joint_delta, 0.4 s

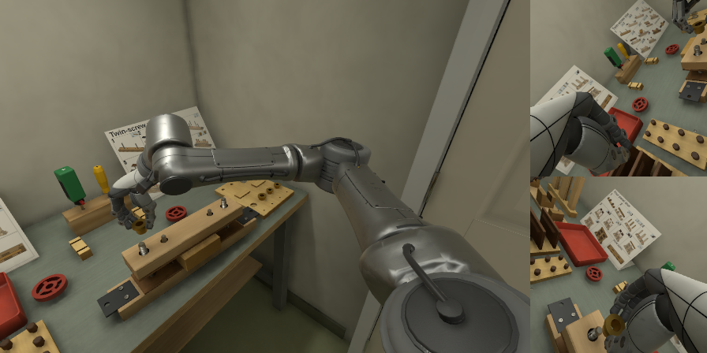R joints 65 57 -54 120 64 -70 39, 641 -125 1027, 1 -1 -100, 80 60 0, 27, tips 15 30 134, 26 73 135, 7 72 136, -11 46 60. L joints 60 78 -51 135 65 -70 55, 573 241 1053, 0 0 -100, -94 34 0, 0, tips 18 -45 134, 26 -55 135, 6 -53 135, -11 -45 65. Torso joints 697. Base. Head -40 31. Camera 125 -57 1419, 65 -55 -52, -64 -76 0

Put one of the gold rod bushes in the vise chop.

R488490495500489511497485t501511498i499495499m500494498r500499501 L499501500500500501500500t500497499i499502499m500500500r500500500 B500500500 E500500
